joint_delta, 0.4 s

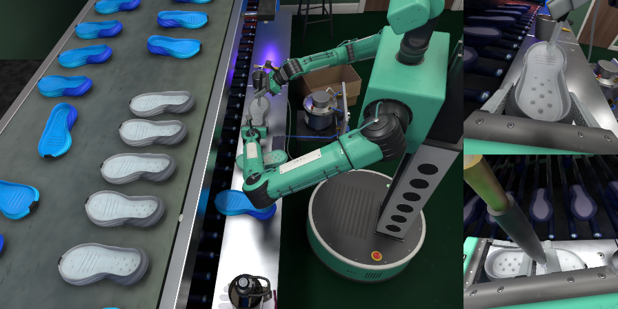R joints 33 39 -49 118 20 -63 38, 618 -131 827, 73 29 -62, 39 -92 2, 15. L joints 63 30 -101 88 -24 8 -95, 595 -46 721, 24 -88 -40, -96 -26 -1, 92. Torso joints 572. Base. Camera 151 981 1920, 32 -53 -78, -92 -38 -11

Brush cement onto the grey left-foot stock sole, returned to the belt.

R491469473480457508514485 L500500500500500500500499 B500500500
